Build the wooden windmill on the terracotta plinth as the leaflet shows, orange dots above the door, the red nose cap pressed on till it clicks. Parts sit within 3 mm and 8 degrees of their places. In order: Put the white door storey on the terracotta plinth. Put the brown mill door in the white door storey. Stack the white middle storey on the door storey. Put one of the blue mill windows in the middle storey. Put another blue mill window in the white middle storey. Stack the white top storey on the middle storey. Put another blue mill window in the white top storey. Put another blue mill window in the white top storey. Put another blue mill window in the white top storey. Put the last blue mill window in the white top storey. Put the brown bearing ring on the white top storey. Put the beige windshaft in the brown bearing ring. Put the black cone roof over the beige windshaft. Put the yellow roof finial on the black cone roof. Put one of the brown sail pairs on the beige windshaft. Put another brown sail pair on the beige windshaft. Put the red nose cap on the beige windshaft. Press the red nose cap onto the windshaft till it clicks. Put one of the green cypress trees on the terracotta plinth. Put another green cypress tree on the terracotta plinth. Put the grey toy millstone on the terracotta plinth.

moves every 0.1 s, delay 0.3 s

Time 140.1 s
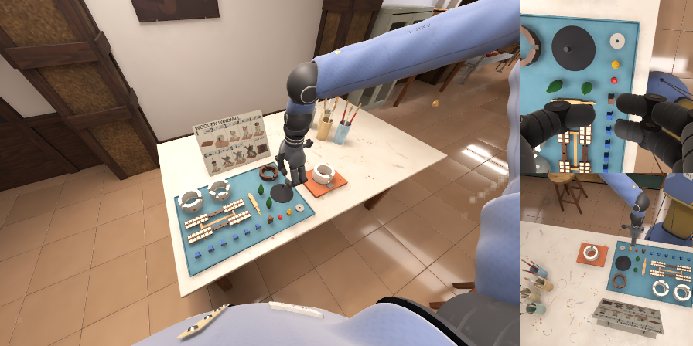C548 R526628361500600500545500411020t500477658i515519659m485519659e625502348 E497547

R484515486
R487520488
R490525491
R492528493
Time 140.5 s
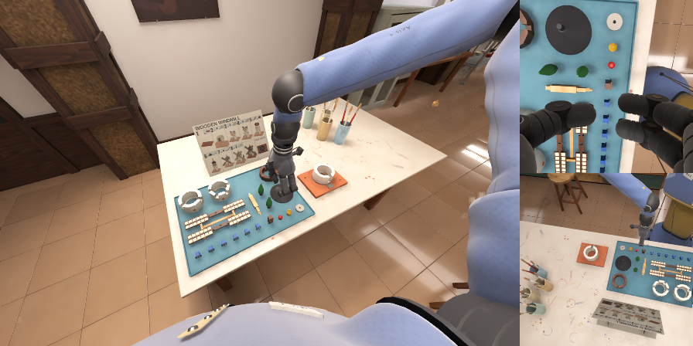C547 R516631352500600500545500411021t500478658i515521660m485521660e615502354 E497547

R495529495e492522510
R497530497501500500500e497530510
R498530498e501535509
R499530498
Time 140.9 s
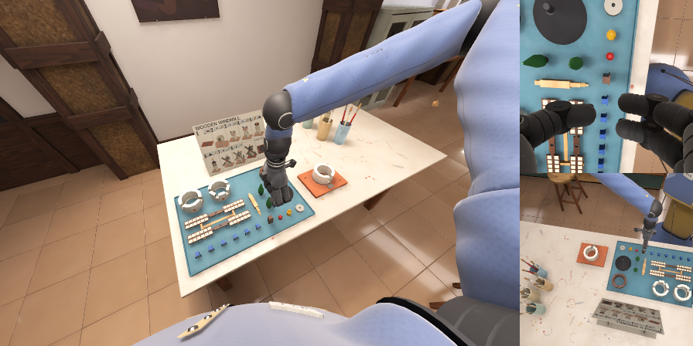C548 R511642348500600499545499411021t500478658i515521660m485521660e609511360 E497547

R500531499
R499530499
R499530499
R499529498e499523504
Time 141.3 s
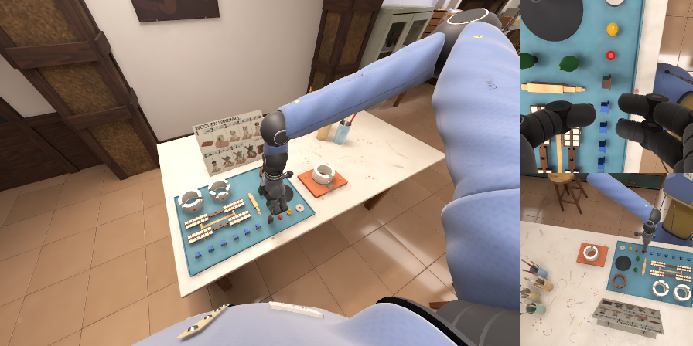C548 R511653348500600500545500411021t500478658i515521660m485521660e607523364 E497547

R500525498e498518503
R500520499e499515502
R499515499e501514501
R499509499e502510500
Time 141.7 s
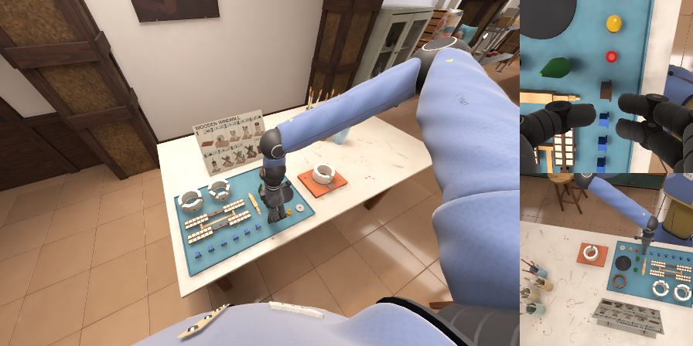C548 R511669347500600500545500411021t500478658i515521660m485521660e605534366 E497547

Re503506499
hold
hold
R499506499
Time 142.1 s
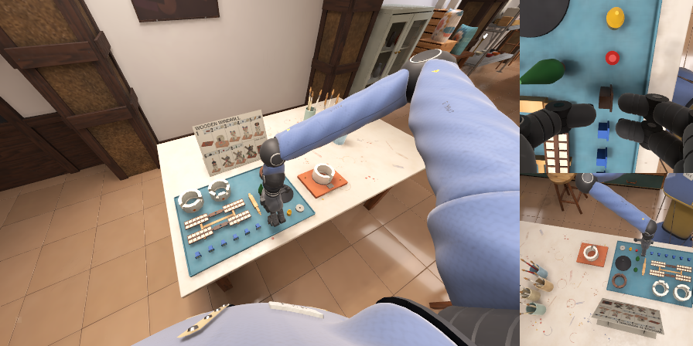C548 R511676347500600500545500411021t500478658i515521660m485521660e604539367 E497547

R500512499499500500500
R500513499
R500510499
hold
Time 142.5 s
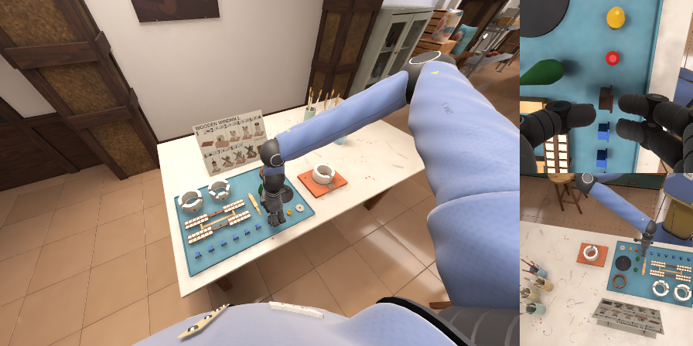C548 R511678348500600500545500411021t500478658i515521660m485521660e604540368 E497547

hold
R499499499
Rt500505500i500495500m500495500
hold
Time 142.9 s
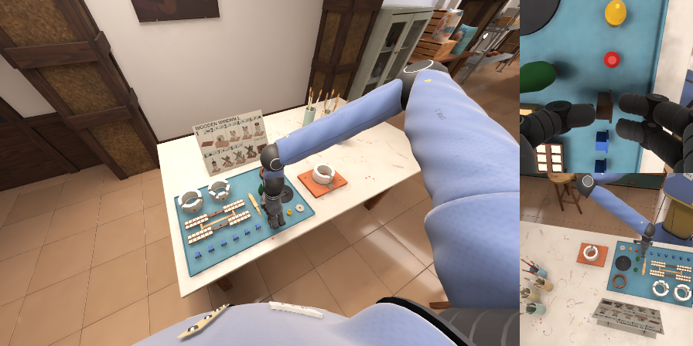C548 R511682347500600499545499411021t500478658i515521660m485521660e604544368 E497547

Rt500505500i500495500m500495500
Rt500503500i500495500m500495500
Rt500498500i500498500m500499500
Rt500500499i500499499m500498499
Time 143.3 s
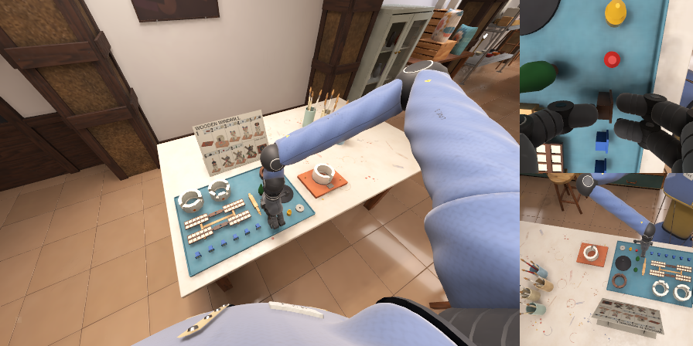C548 R511682347500600499545499411015t500481658i515518660m485518660e604544368 E497547

Rt500502498i500499498
Ri500497499m500497499
Rt500503499
Rm500497499
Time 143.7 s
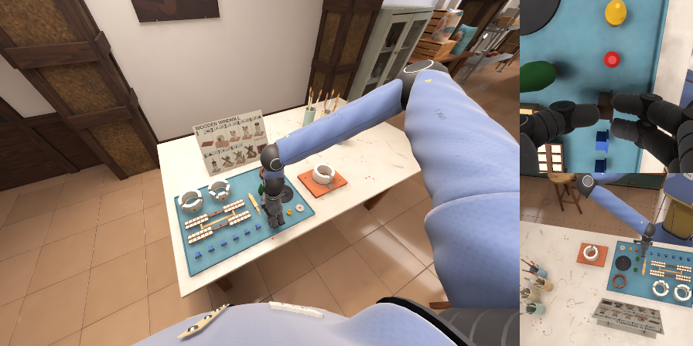C548 R511682347500600499545500411012t500481659i515515660m485516660e604544368 E497547

Rt500504499i500497499
Rt500505497i500496498m500496498
Rt500506497
R499492499
R500479499
R505469503e514477493
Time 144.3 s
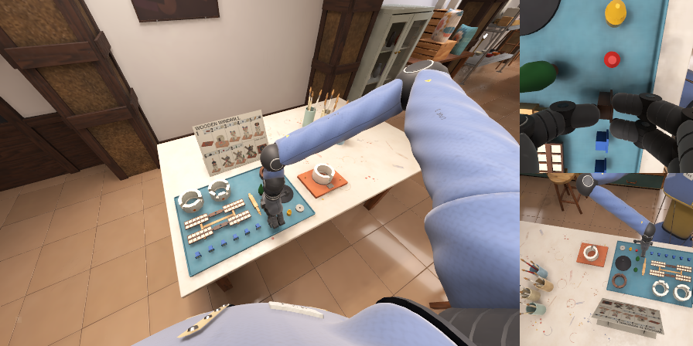C548 R511682347500600499545500411011t500482659i515515660m485515660e604544368 E497547

R513465509e524473488
R523466516e533473483
R531469522e542475478
R537473525e544480475
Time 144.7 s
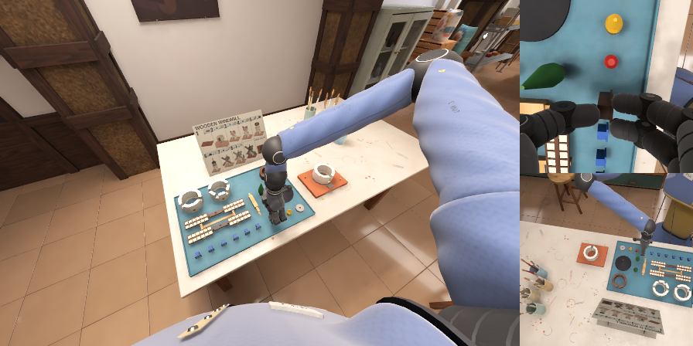C548 R513673348500600500545500411011t500482659i515515660m485515660e606538366 E497547

R539476526e542484474
R540480527e541486473
R540486528
R541490529
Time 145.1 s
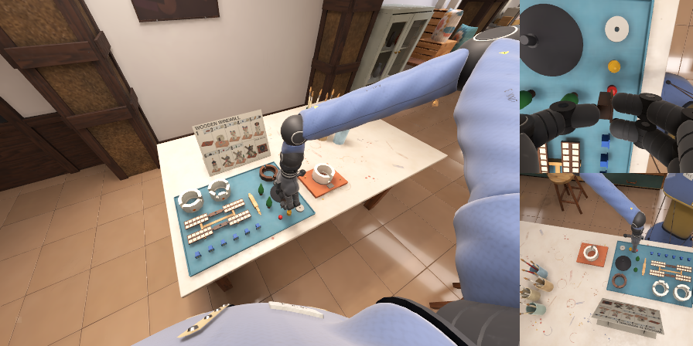C548 R525661357499600499545500411011t500482659i515515660m485515660e622527358 E497547

R543495528
R544498529e528500478
R543499529
R542499529
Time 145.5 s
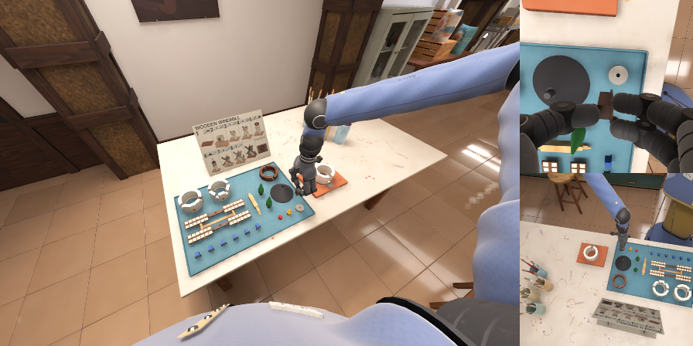C548 R543655370499600499545500411011t500482659i515515660m485515660e639523346 E497547

R543499529
R544499530e518504484
R543500529e514502487
R542501528t500507496i500495498m500495498e512504489
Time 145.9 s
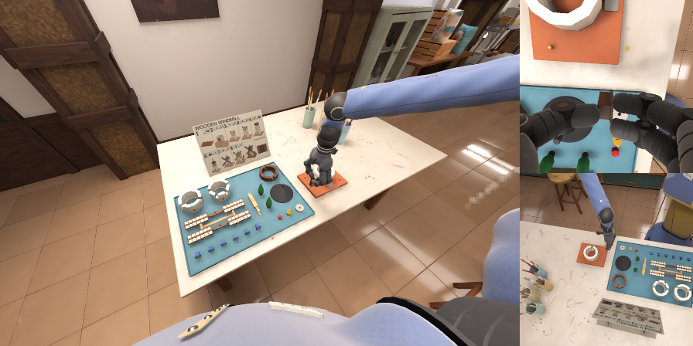C548 R565655385499600499545499411011t500482659i515515660m485515660e650524337 E497547

R541503527e509505492
R535507523e505505496
R525510517e503508499
R513508509e501508501
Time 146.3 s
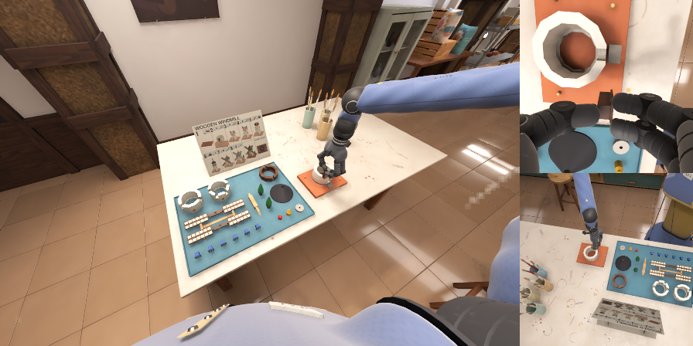C548 R584656398499600499545500411011t500482659i515515660m485515660e656525331 E497547

R504503503
hold
hold
hold
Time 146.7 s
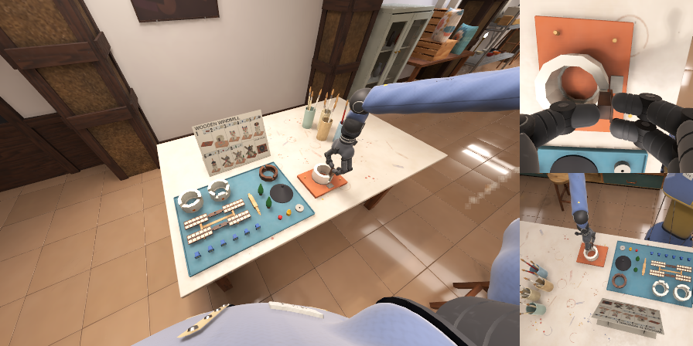C548 R594660405500600499545500411011t500482659i515515660m485515660e658527329 E497547

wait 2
R499500499
R499501499501500500500
R499501499
R500502498501500501500e505512497
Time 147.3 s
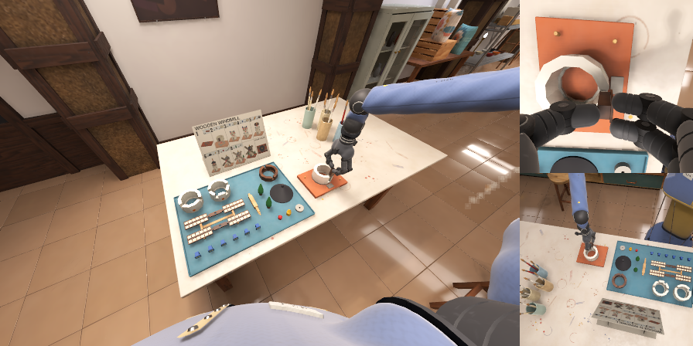C548 R594660405500600500545500411011t500482659i515515660m485515660e658527329 E497547

R499503498e506516497
R500504498e504516499
R499503500
R499503499
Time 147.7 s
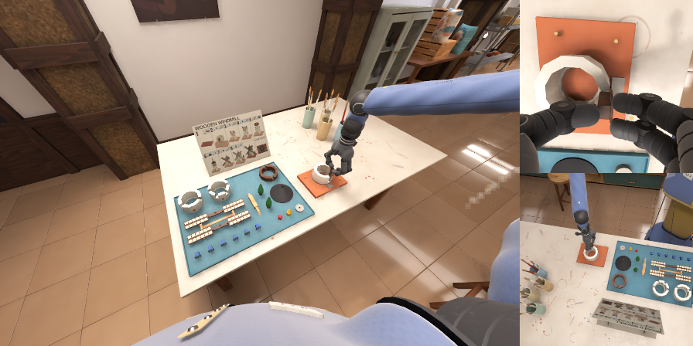C548 R594661405499600501545501411011t500482659i515515660m485515660e659529329 E497547

R498501500
R499501499
R499502499
R499503499
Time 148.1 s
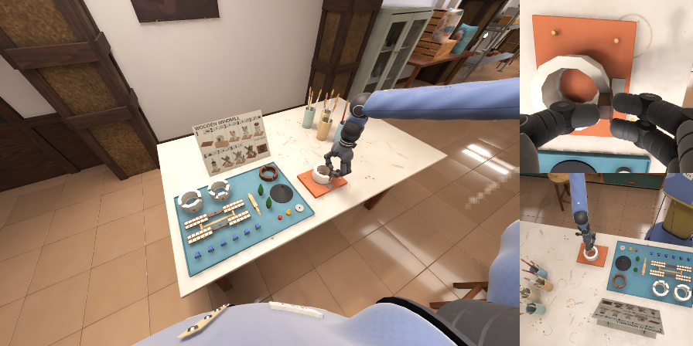C548 R593664405499600501545501411011t500482659i515515660m485515660e660533328 E497547

R499503499
R499503499
R499503499
R499503499
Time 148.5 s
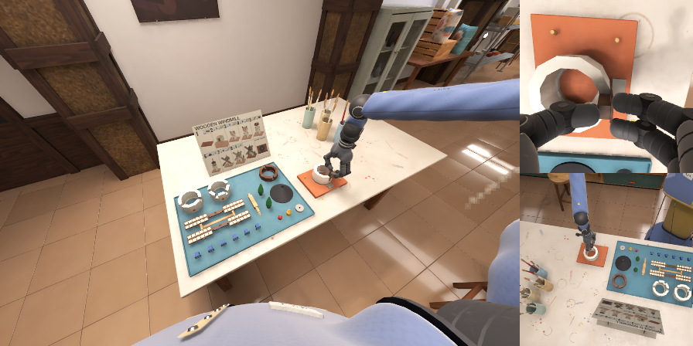C548 R593665405499600501545501411011t500482659i515515660m485515660e660534329 E497547

R499503499
R499503499
R500503499
R500503499
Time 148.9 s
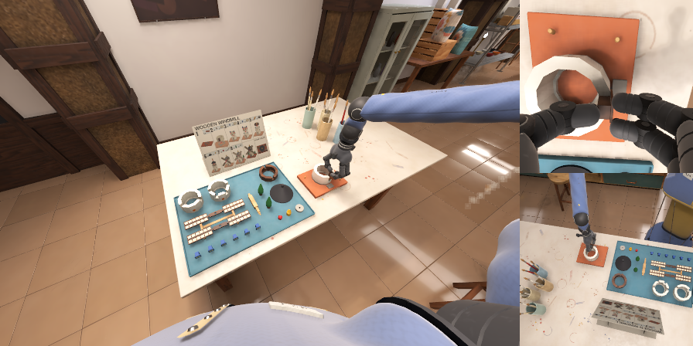C548 R593668405499600501545501411011t500482659i515515660m485515660e659535329 E497547

R499503499
R499503499
R499504499
R499504499
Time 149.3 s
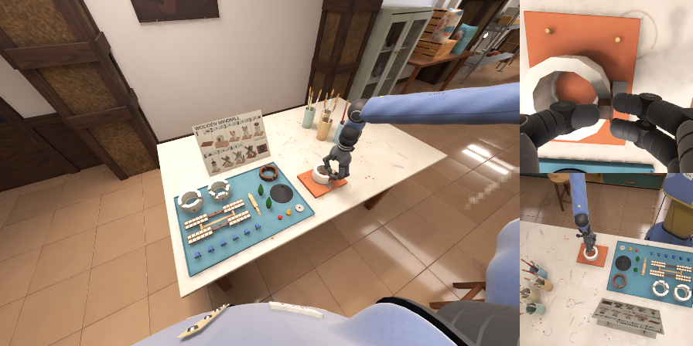C548 R594670405499600501545501411011t500482659i515515660m485515660e659536330 E497547

R499503499
R499503499
R499503499
R499503499
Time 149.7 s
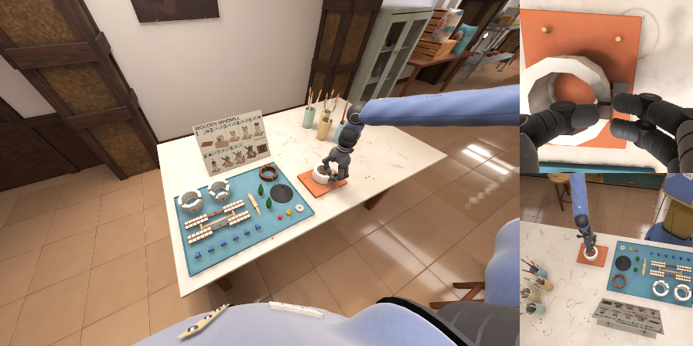C548 R593672405499600501545501411011t500482659i515515660m485515660e659537330 E497547

hold
R499499499
hold
hold
